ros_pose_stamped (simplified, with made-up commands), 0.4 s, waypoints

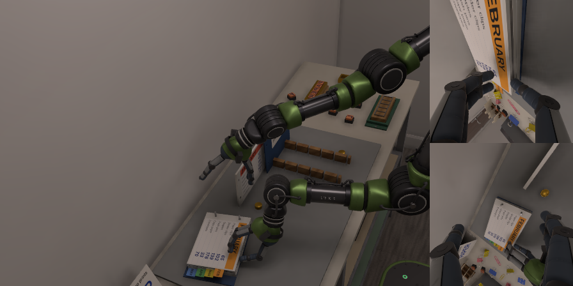R 677 327 206, 29 13 -95, -75 -58 -31, 126, tips 0 -75 145, 12 74 147, -12 74 146. L 583 468 61, 62 43 -66, -74 6 -67, 28, tips 0 24 146, 12 -21 147, -12 -20 147. Base. Camera 97 1275 1243, 42 -65 -63, -88 -47 -10
right_pose: {position: {x: 0.6768, y: 0.3266, z: 0.2062}, orientation: {x: -0.883, y: 0.441, z: -0.101, w: 0.123}}
right_gripper: {position: 0.1261}
right_thumb: {thumb_x: 0.0000, thumb_y: -0.0750, thumb_z: 0.1454}
right_index: {index_x: 0.0115, index_y: 0.0737, index_z: 0.1465}
right_middle: {middle_x: -0.0115, middle_y: 0.0743, middle_z: 0.1465}
left_pose: {position: {x: 0.5827, y: 0.4678, z: 0.0613}, orientation: {x: -0.680, y: 0.605, z: -0.097, w: 0.403}}
left_gripper: {position: 0.0279}
left_thumb: {thumb_x: 0.0000, thumb_y: 0.0244, thumb_z: 0.1463}
left_index: {index_x: 0.0115, index_y: -0.0209, index_z: 0.1468}
left_middle: {middle_x: -0.0115, middle_y: -0.0203, middle_z: 0.1469}
base: {forward: 0.0000, left: 0.0000, turn_left: 0.000}

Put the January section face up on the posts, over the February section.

right_pose: {position: {x: 0.6767, y: 0.3264, z: 0.2063}, orientation: {x: -0.883, y: 0.441, z: -0.101, w: 0.123}}
right_thumb: {thumb_x: 0.0000, thumb_y: -0.0748, thumb_z: 0.1453}
right_index: {index_x: 0.0115, index_y: 0.0740, index_z: 0.1464}
left_pose: {position: {x: 0.5579, y: 0.4512, z: 0.0880}, orientation: {x: -0.680, y: 0.605, z: -0.097, w: 0.403}}
left_gripper: {position: 0.0249}
left_thumb: {thumb_x: 0.0000, thumb_y: 0.0219, thumb_z: 0.1456}
left_index: {index_x: 0.0115, index_y: -0.0207, index_z: 0.1469}
left_middle: {middle_x: -0.0115, middle_y: -0.0197, middle_z: 0.1469}
base: {forward: 0.0001, left: -0.0002, turn_left: 0.000}
